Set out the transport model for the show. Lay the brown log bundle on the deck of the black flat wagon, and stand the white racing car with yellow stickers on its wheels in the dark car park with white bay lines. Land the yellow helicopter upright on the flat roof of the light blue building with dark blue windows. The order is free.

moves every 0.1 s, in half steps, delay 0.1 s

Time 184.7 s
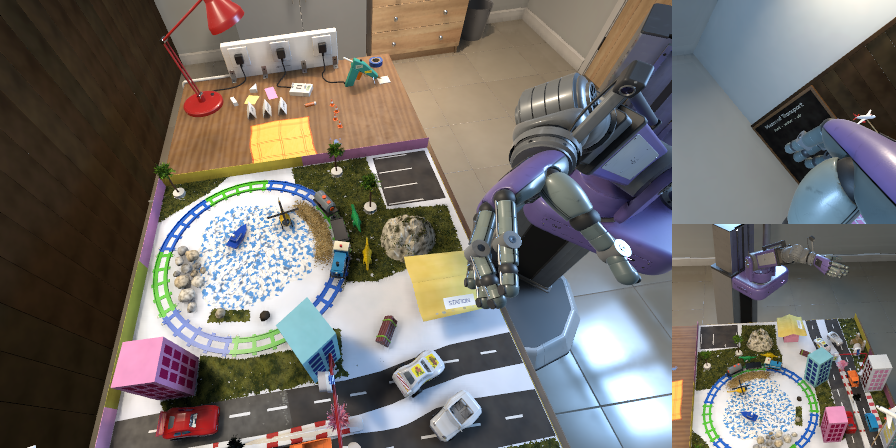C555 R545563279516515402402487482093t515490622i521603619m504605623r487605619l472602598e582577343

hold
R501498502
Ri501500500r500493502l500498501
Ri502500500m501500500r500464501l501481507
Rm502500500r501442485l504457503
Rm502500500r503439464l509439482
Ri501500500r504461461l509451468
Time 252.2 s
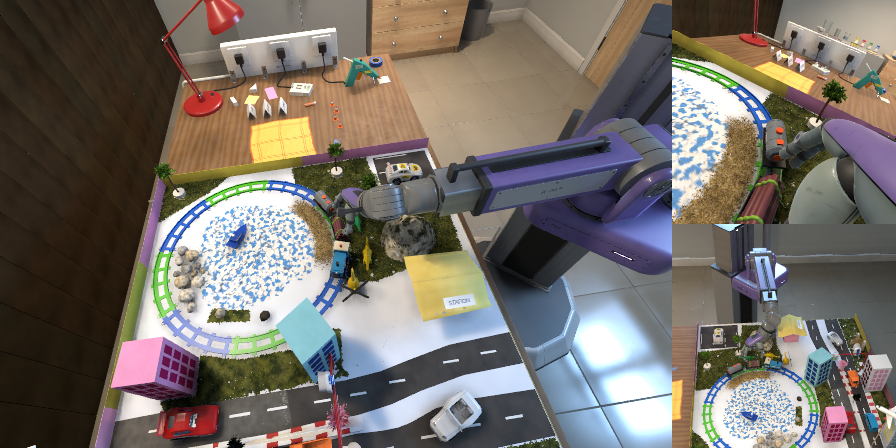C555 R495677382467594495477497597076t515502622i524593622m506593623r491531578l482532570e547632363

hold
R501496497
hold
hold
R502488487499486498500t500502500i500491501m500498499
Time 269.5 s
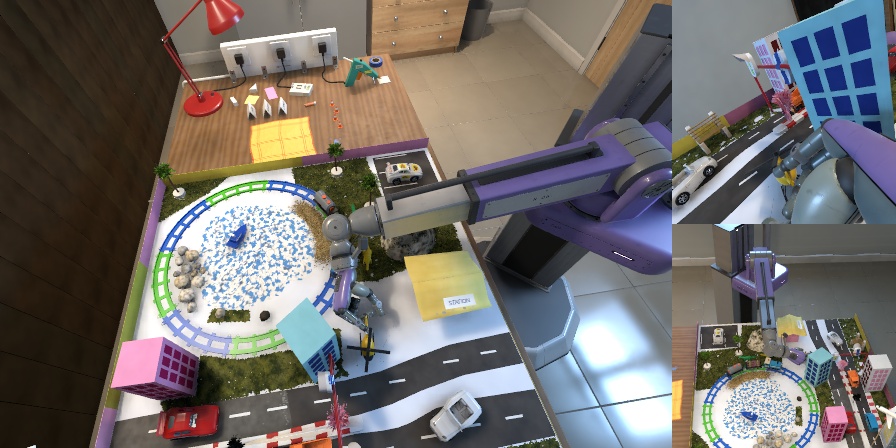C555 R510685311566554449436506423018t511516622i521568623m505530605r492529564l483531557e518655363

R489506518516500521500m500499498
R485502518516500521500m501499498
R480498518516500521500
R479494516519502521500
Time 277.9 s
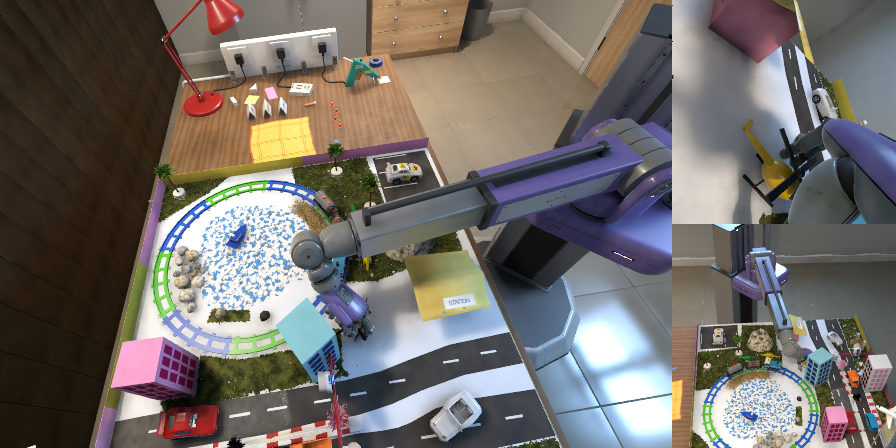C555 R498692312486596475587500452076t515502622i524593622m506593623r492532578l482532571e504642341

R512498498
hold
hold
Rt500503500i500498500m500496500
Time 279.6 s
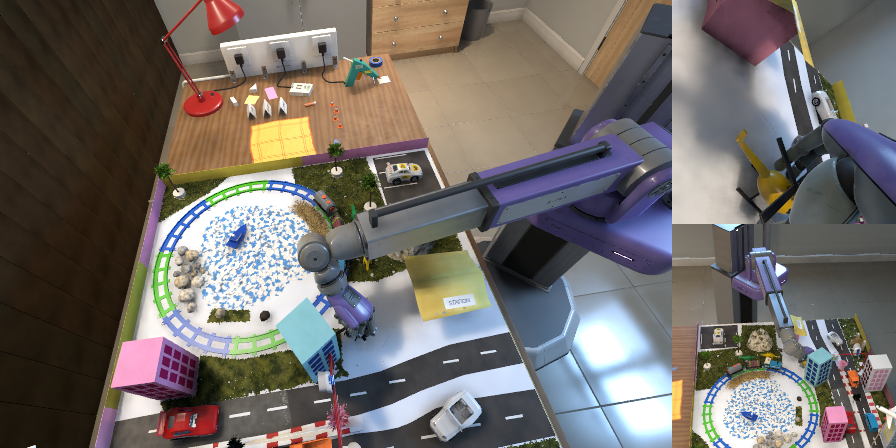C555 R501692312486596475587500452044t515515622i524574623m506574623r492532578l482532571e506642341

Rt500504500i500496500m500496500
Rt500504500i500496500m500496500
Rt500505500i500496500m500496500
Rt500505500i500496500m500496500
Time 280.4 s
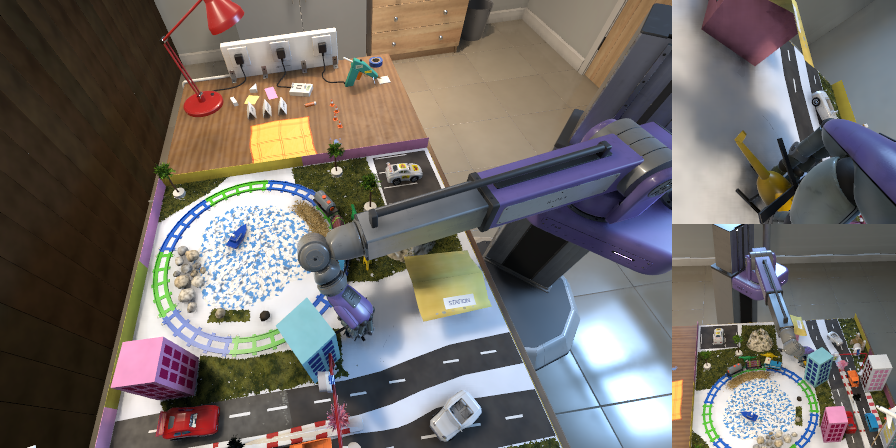C555 R501692312486596475587500452026t515524622i524564623m506565623r492532578l482532571e506642341

Rt500506498i500497499m500499499r500499499l501500499
Rt501511497i499495499m500496498r500499496l501499497
Rt501514496i499493499m499494498l502499496
Rr500499496l502499496
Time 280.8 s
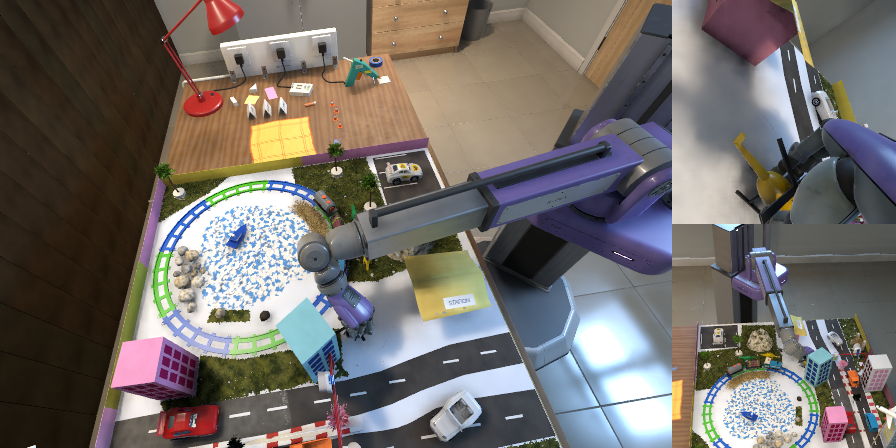C555 R501692312486596475587500452024t515525622i524564623m506565623r492531576l482532569e506642341

Ri499493499m500494498r500499496l502500496
Rt502513497r500499496l501499496
Rr500499496l501499496
Rr500499496l501499496
Rr500499496
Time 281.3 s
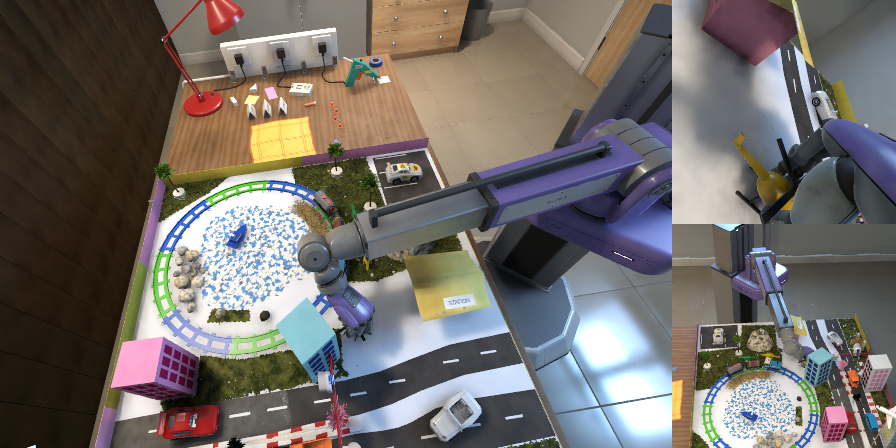C555 R501692312486596475587500452023t515525622i524563623m507564622r492529570l484530561e506642341

R503494501500502500500r500499496l501500498
R506474503500508500500r500499496l500501498
R508450507498518501500
R509428508498526501500r499500496l500501499
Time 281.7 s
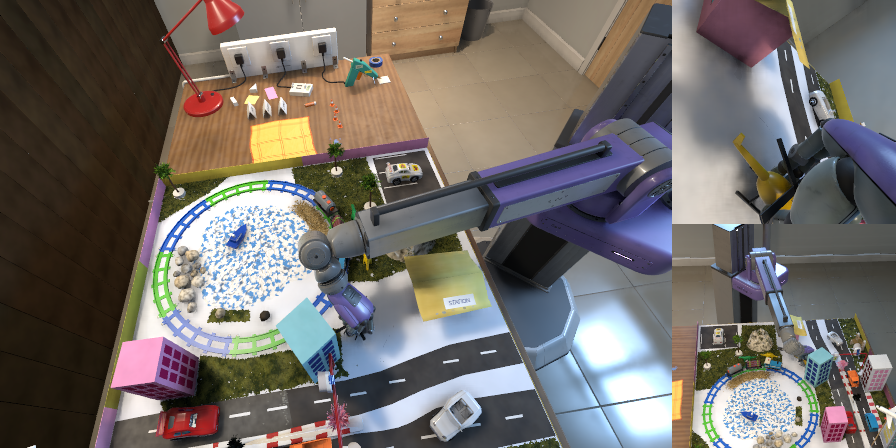C555 R501688312484596475585500447023t515525622i524563623m507564622r492528567l483530558e508638343

R510420506500534500500
R509414504500538500500
R506414503500540500500
R504416502500540500500
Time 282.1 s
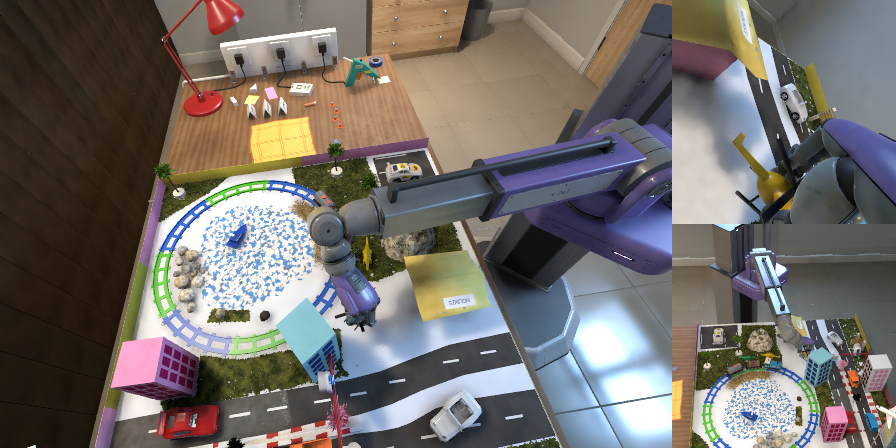C555 R502672313479596480570500428023t515525622i524563623m507564622r492528565l483531557e515625347

R500420500500540500500
R496424498498540501500
R494424497498540501500
R490426494500540500500
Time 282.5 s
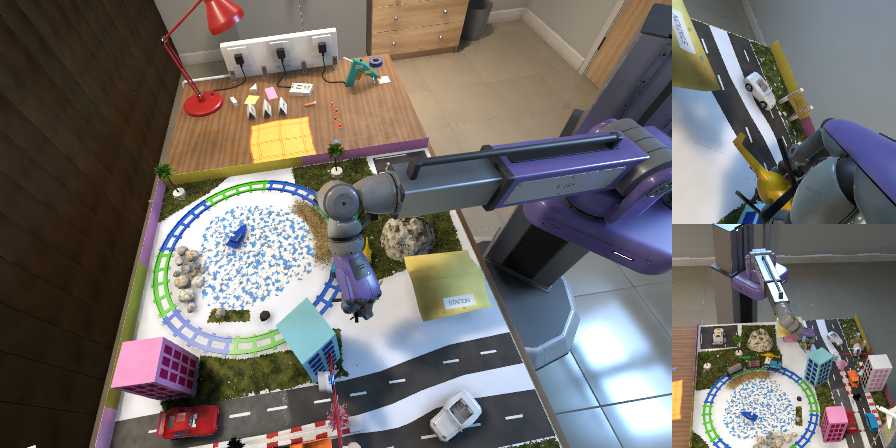C555 R502657313474596486548500412023t515525622i524563623m507564622r492528565l483531557e522612349

R485428490500540500500
R480430486500540500500
R476430482498540501500
R467432478498540501500
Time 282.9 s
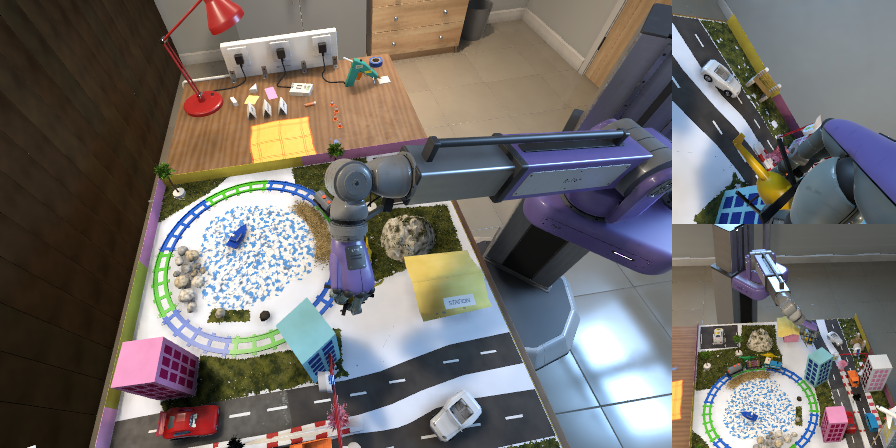C555 R498644311472596494523500403023t515526622i524563623m507564622r492528565l483531557e525601347

R456436472499540503500t503513496r500501498l501500500
R441446460501540502500
R428460451501536502500
R426488450500528500500
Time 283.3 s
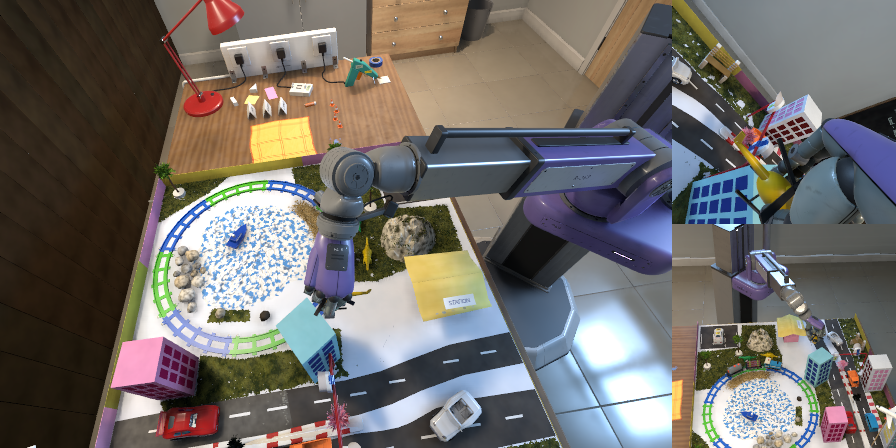C555 R487633304471596501497501400023t516525622i524563623m507564622r492529564l483531557e521591338

R432518458498518501500
R454540471
R475546484
R492532493501500502500
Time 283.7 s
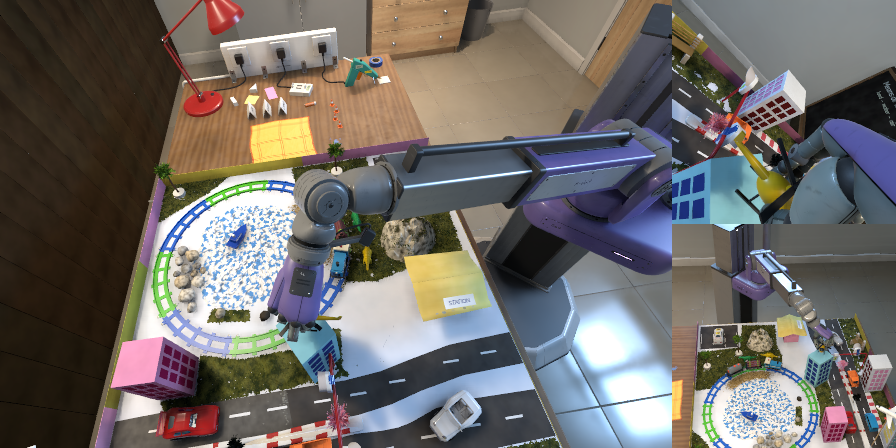C555 R477639297472596503488500401023t516525622i524563623m507564622r492529564l483531557e514596332

hold
hold
hold
R501498502
R501502502
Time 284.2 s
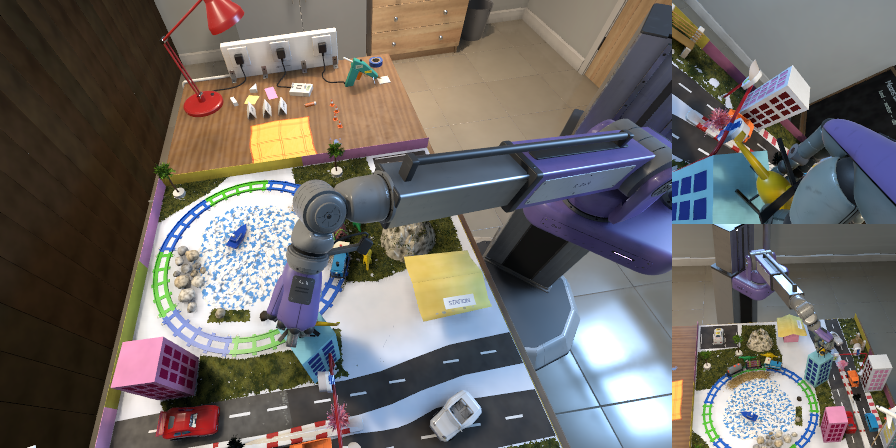C555 R476641297471596504488501401023t516525622i524563623m507564622r492529564l483531557e513597331

R501508502
R501510502
R501510502
R501510502
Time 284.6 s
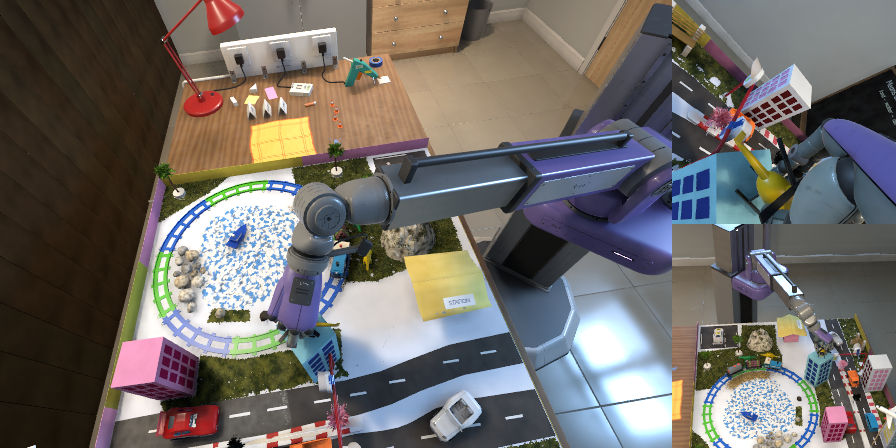C555 R476643297471596504488501401023t516525622i524563623m507564622r492529564l483531557e513599332

R501512502
R503512501
R503510501
R503506501
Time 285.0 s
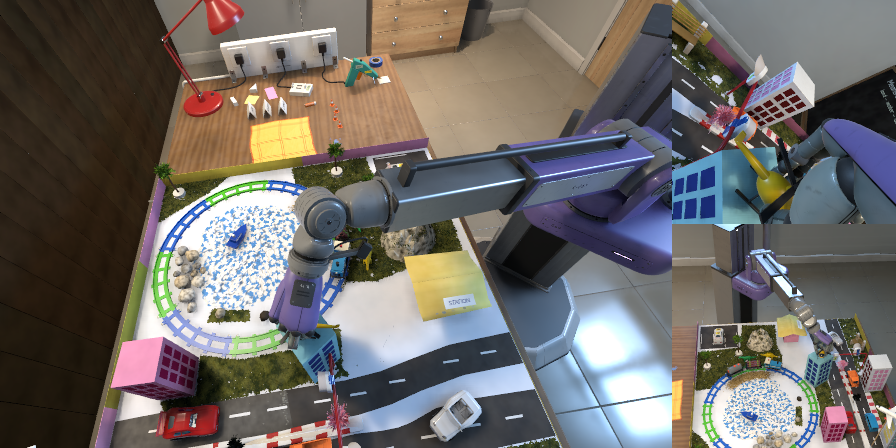C555 R476645297471596504488500401023t516525622i524563623m507564622r492529564l483531557e514601332

R501496502
R500496500
hold
hold
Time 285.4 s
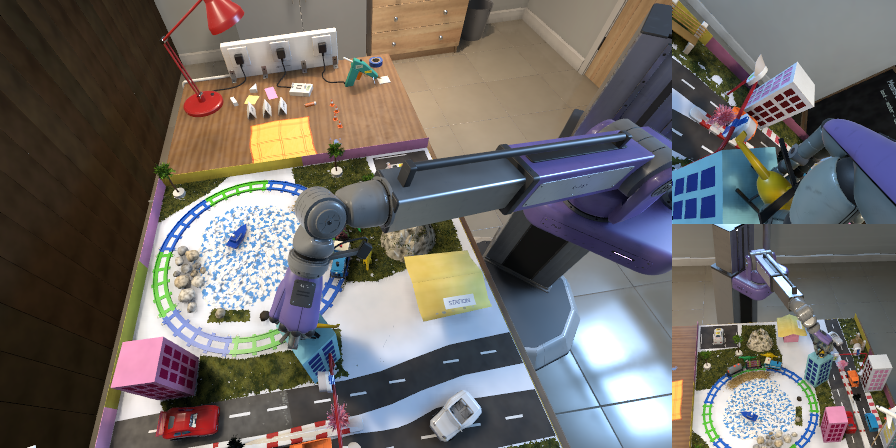C555 R476645297471596504488501401023t516525622i524563623m507563622r492529564l483531557e513601332

hold
Rt500513497
Rt500508498i499496499m500497499r500500499
Rt500501500i500499500m500499500r500500499l500500501
Rt501500500i500501500m500501500r499500500l499500500
Rt501500500r499500500l501500500
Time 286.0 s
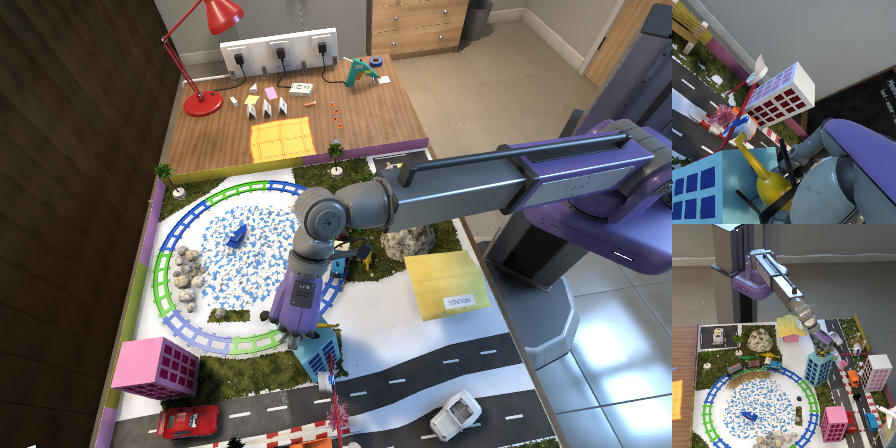C555 R476645297471596504488501401025t516524622i524563623m507564622r492529564l483531557e513601332

Rt501500500i500501500m500501500r500500499l501500500
Rt500499500i500501500m500501500r501500500l501500500
Rt500496499i500506500m500504500
Rt500492499i500511500m500509500r500500504l500501504
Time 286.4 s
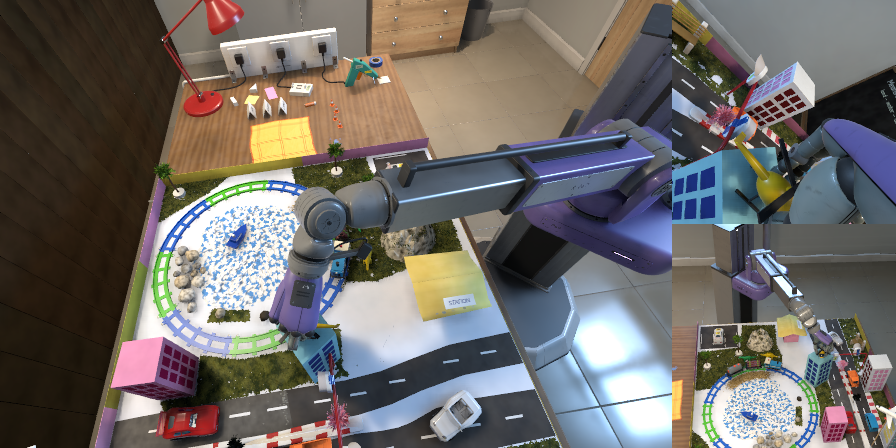C555 R476645297471596504488501401029t516522622i524566623m507566622r493529565l483531556e513601332

Rt499491500i500513500m500512501r499499506l500500505
Rt499490500i500513499m500513500r499501509l499501509
Rt499490500i500511500m500512500l500500505
Rt500489500i500511500m500512500l500501508
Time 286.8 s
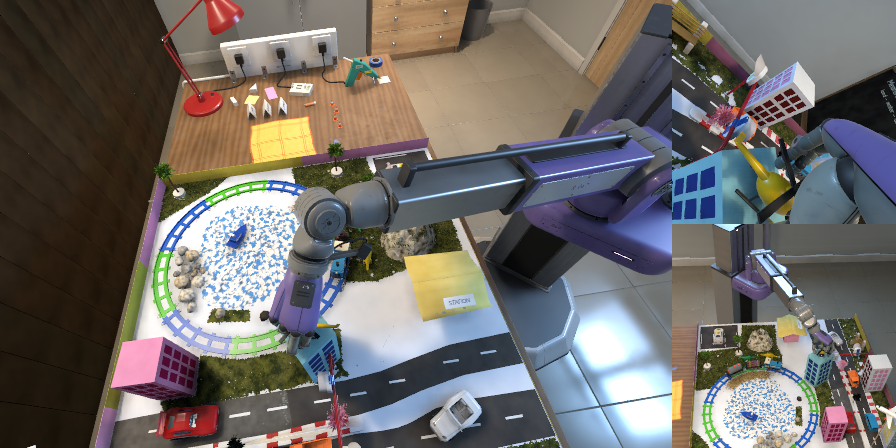C555 R476645297471596504488501401056t515511622i524582623m507581623r492529573l482531564e513601332

Rt500491500m500510500r500502504l500501506
Rt500495500i499506499r500501503
Rt500499500r500501502
Rt500501500i500502500
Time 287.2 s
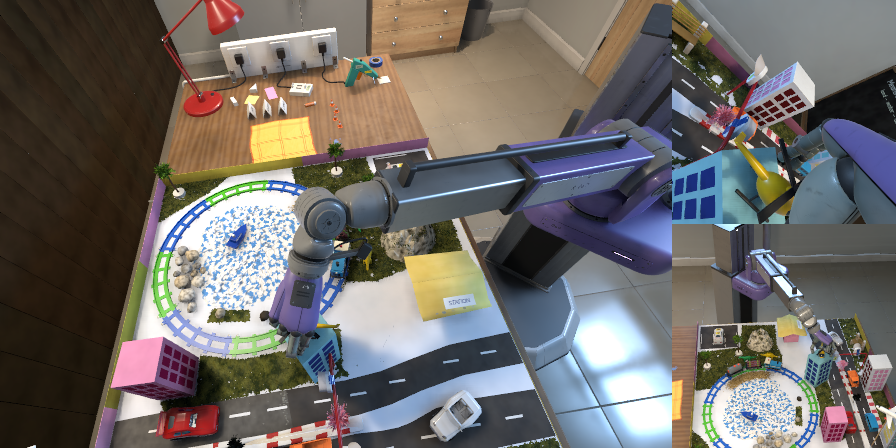C555 R476645297471596504488501401073t515503622i523591623m507591623r492531578l482532570e513601332

hold
Rl500500501
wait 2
R505486502
R510472501
R513456499
R518442499
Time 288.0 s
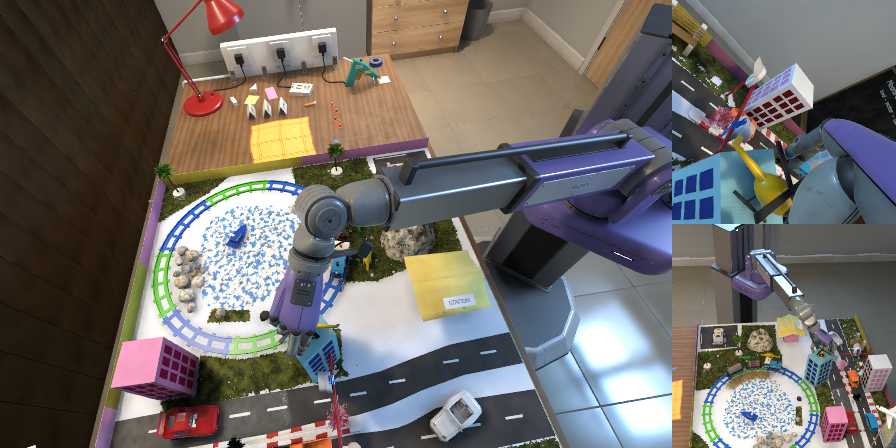C555 R477642297471596504488501401072t515504622i524591623m507591623r492531578l482532570e515597332

R522428499
R527416499
R534404504
R542402513
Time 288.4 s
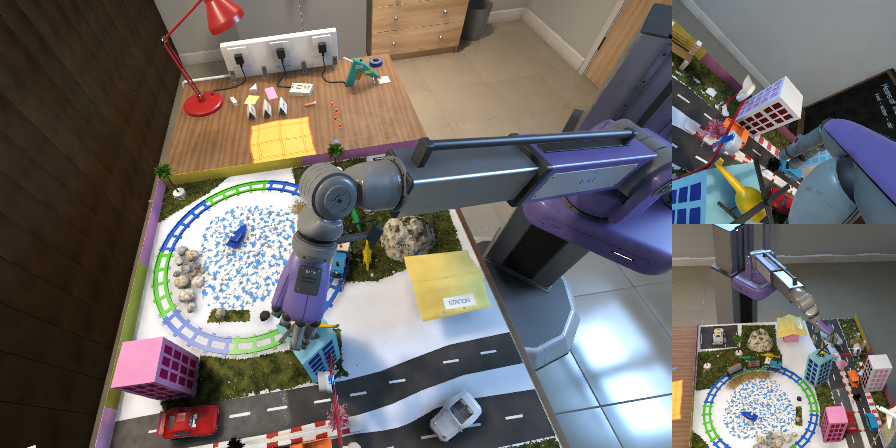C555 R482628297471596504488500401072t515504622i524591623m507591623r492531578l482532570e519584331

R558408525
R571420531
R581442537
R584462538
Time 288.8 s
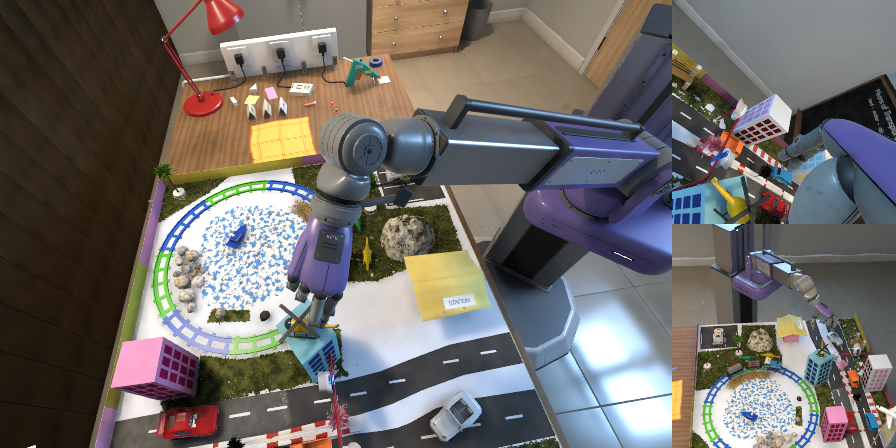C555 R493611301471596504488500401072t515504622i524591623m507591623r492531578l482532570e530571336

R573480535
R557490527
R532496516
hold
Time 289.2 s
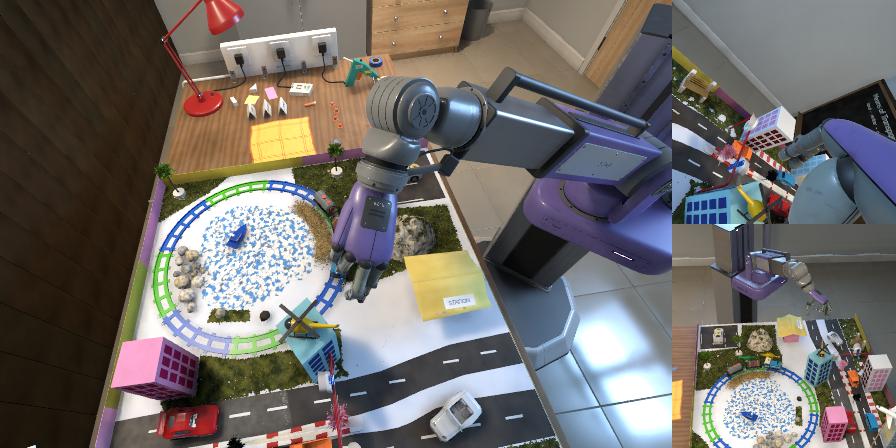C555 R506607307471596504488500401072t515504622i524591623m507591623r492531578l482532570e541570341

hold
hold
hold
hold
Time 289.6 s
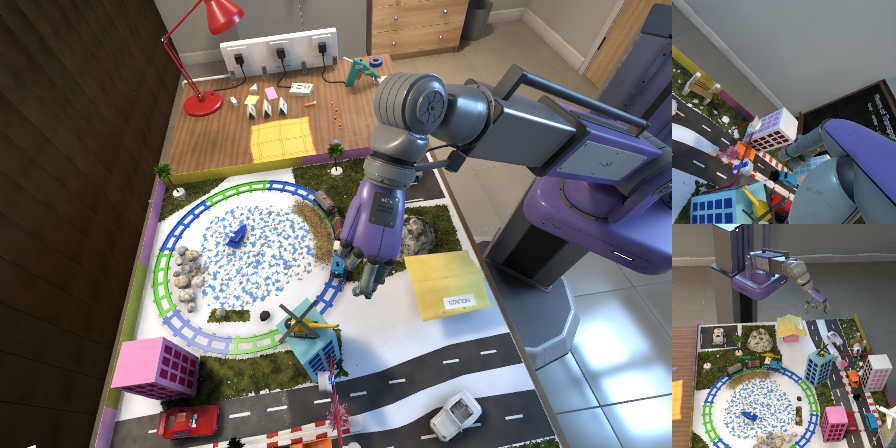C555 R506607307471596504488500401072t515504622i524591623m507591623r492531578l482532570e541570341

hold
hold
hold
hold
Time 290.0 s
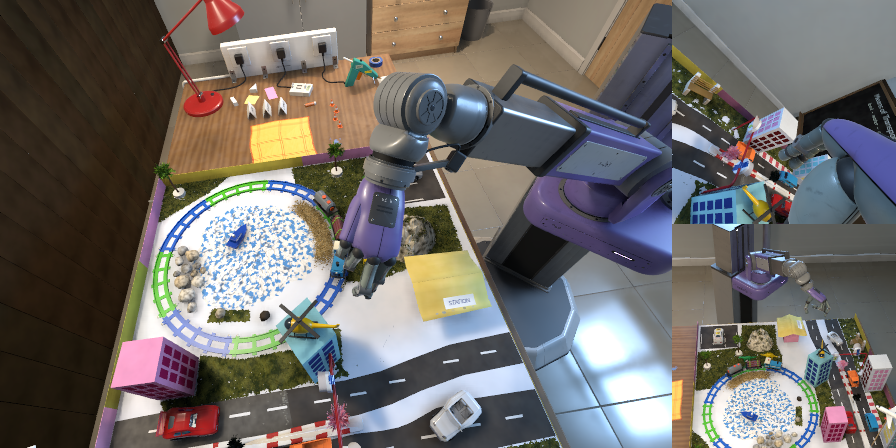C555 R506607307471596504488501401072t515504622i524591623m507591623r492531578l482532570e541570341

hold
hold
hold
hold
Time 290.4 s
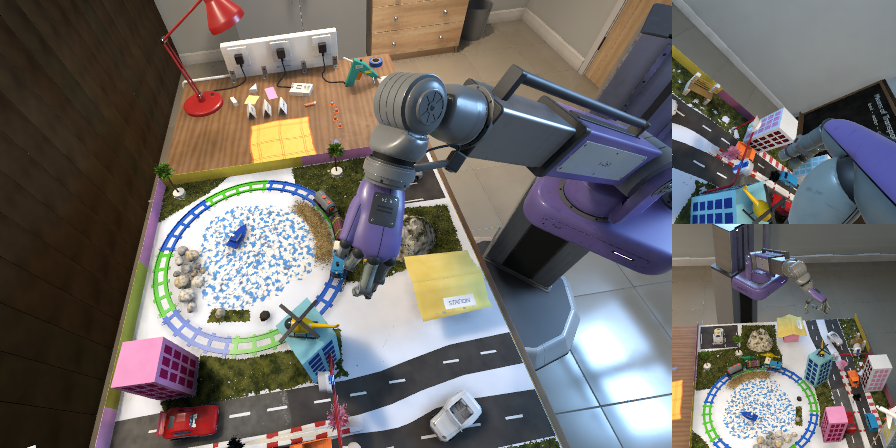C555 R506607307471596504488501401072t515504622i524591623m507591623r492531578l482532570e541570341

done
